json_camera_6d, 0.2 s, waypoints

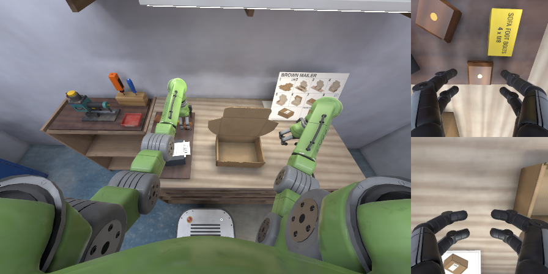R 435 25 714, -2 51 86, -100 -1 -1, 37, tips 18 -26 130, 18 26 130, -18 26 131, -18 -26 131. L -113 -93 852, 9 55 83, 5 -83 55, 79, tips 19 46 147, 18 -49 147, -18 -49 147, -18 49 147. Base. Head 0 57. Camera 729, 2 -54 -84
{"right": {"position": [0.435, 0.025, 0.714], "rotation": [-0.002, 0.862, -0.507, -1.000, -0.011, -0.014], "gripper": 0.037, "thumb": [0.018, -0.026, 0.130], "index": [0.018, 0.026, 0.130], "middle": [-0.018, 0.026, 0.131], "ring": [-0.018, -0.026, 0.131]}, "left": {"position": [-0.113, -0.093, 0.852], "rotation": [-0.995, 0.004, 0.101, 0.052, -0.834, 0.549], "gripper": 0.079, "thumb": [0.019, 0.046, 0.147], "index": [0.018, -0.049, 0.147], "middle": [-0.018, -0.049, 0.147], "ring": [-0.018, 0.049, 0.147]}, "base": [0.000, 0.000, 0.000], "head": [0.002, 0.995]}

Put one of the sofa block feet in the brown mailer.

{"right": {"position": [0.435, 0.025, 0.714], "rotation": [-0.002, 0.862, -0.507, -1.000, -0.012, -0.015], "gripper": 0.037, "thumb": [0.018, -0.026, 0.130], "index": [0.018, 0.027, 0.130], "middle": [-0.018, 0.026, 0.131], "ring": [-0.018, -0.025, 0.130]}, "left": {"position": [-0.113, -0.084, 0.868], "rotation": [-0.995, 0.004, 0.100, 0.052, -0.838, 0.543], "gripper": 0.075, "thumb": [0.019, 0.045, 0.147], "index": [0.018, -0.045, 0.147], "middle": [-0.018, -0.045, 0.147], "ring": [-0.018, 0.045, 0.147]}, "base": [0.000, 0.000, 0.000], "head": [0.001, 0.993]}
